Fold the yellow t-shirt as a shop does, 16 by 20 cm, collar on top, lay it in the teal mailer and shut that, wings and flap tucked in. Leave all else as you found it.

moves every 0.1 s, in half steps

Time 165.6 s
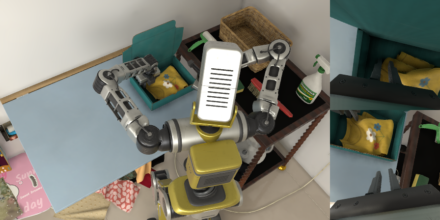C555 R563835518490591540550470581021e635759506 L503864537495598518584495555018e463785476

L505502504500500500496
L505502504
L505502504500500500495
L505502504
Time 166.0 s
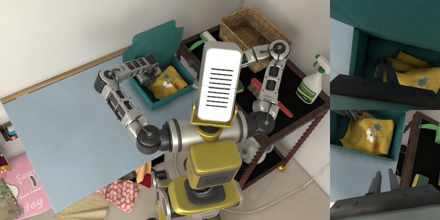C555 R563835518490591540550470581021e635759506 L504864538495598518584495555009e464785477

L505502504500500500497
L506502502
L506502502498500499504
hold
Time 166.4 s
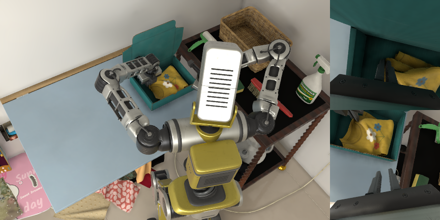C555 R563835518490591540550470581021e635759506 L505864539495598517583494555006e464785477

hold
L500502500500500500495
hold
L500500500
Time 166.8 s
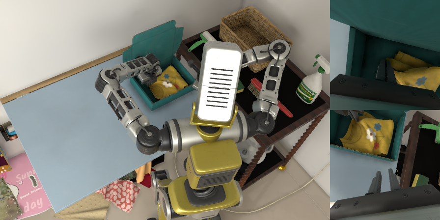C555 R563835518490591540550470581021e635759506 L505864539495598517583494555002e465785477

L497492500
L497482500
L496478502
L496482502
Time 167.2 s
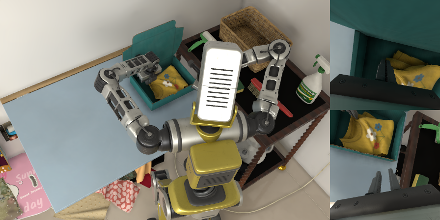C555 R563835518490591540550470581021e635759506 L505861539495598517584495555002e464784477

L496490505500504503500
L495496506500506503500
L495498506502506501500
L494498508502506501500
